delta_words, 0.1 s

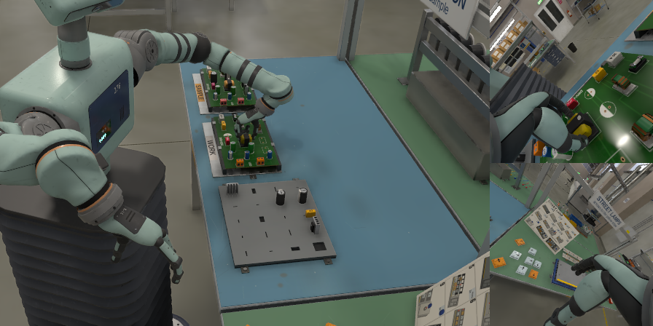R -122 618 562, 0 100 0, 96 0 -27, 81, tips 13 -10 103, 18 89 104, 3 90 105. L 44 996 1470, 0 100 0, 98 0 18, 20, tips 13 -16 105, 13 -60 105, 6 -37 55. Base. Camera 1040, 2 60 80, 100 -4 0

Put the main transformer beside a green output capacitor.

R right 0 tipaway 0 L down 1 away 1 close 15t500499500i500501500m500500501 B500500500
